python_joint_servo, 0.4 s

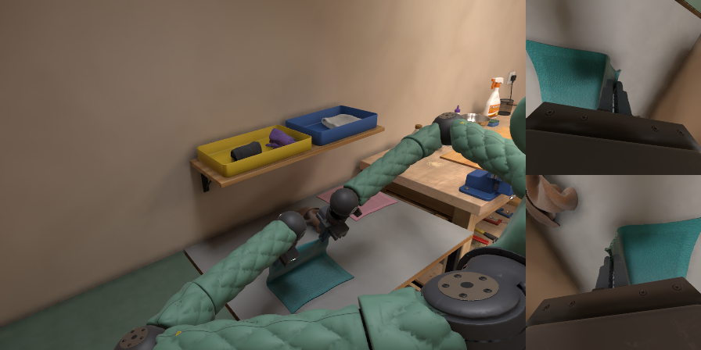R joints 93 35 -108 123 56 -77 8, 681 -41 111, 44 -1 -90, -90 4 -44, 4. L joints 71 52 -83 127 50 -82 -16, 686 167 111, 44 -3 -90, 90 -3 44, 4. Torso joints 655. Camera -49 678 856, 75 -50 -43, -57 -82 -6
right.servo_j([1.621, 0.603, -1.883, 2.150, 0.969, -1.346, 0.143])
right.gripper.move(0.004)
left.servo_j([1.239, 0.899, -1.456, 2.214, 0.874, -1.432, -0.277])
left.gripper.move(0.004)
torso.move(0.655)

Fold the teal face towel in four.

right.servo_j([1.588, 0.591, -1.940, 2.262, 0.718, -1.434, 0.306])
left.servo_j([1.175, 0.940, -1.502, 2.336, 0.600, -1.423, -0.165])
